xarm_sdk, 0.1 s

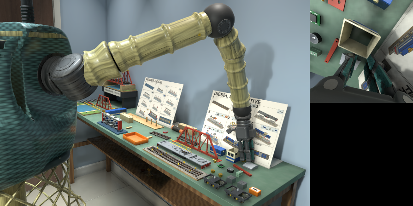R 667 -688 33, -10 -23 -97, 98 -19 -6, 27. Base. Camera -486 -907 529, 82 53 -22, 55 -84 3
arm.set_servo_cartesian([667.1, -688.0, 33.0, -176.5, 14.3, 80.0])
arm.set_gripper_position(204)
base.move(0.0, 0.0, 0.0)

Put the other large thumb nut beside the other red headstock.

arm.set_servo_cartesian([666.4, -688.2, 30.2, -176.5, 14.3, 80.0])
